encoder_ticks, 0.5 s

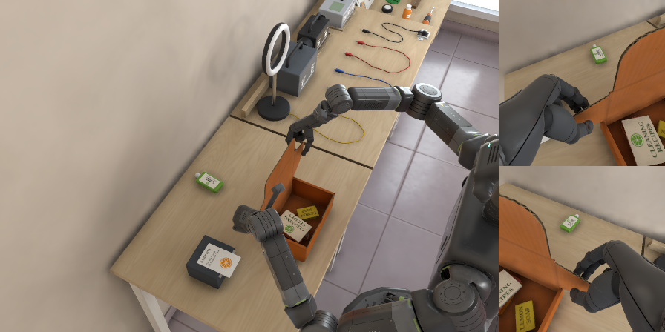R joints 83 45 -69 90 79 -66 49, 579 -157 193, -14 42 -90, 99 6 -12, 18, tips 15 29 124, 24 60 125, 6 62 125, -10 40 66, -21 39 60. L joints 62 30 -32 90 57 -88 41, 579 146 193, -14 -42 -90, -99 6 13, 12, tips 15 -32 124, 24 -57 126, 6 -60 125, -10 -40 66, -21 -39 60. Torso joints 267. Base. Camera 252 777 1347, 30 -55 -78, -88 -47 -1
2996,2562,1261,3071,2946,1298,2611,18,15,29,124,24,60,125,6,62,125,-10,40,66,-21,39,60,2751,2385,1688,3073,2702,1042,2518,12,15,-32,124,24,-57,126,6,-60,125,-10,-40,66,-21,-39,60,267,0,0,2048

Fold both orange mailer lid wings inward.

2996,2567,1258,3089,2923,1296,2657,3,15,34,124,24,51,126,6,53,125,-10,40,66,-21,39,59,2746,2387,1687,3091,2684,1038,2554,0,15,-38,125,23,-51,125,6,-53,126,-10,-40,66,-21,-39,60,267,0,0,2048
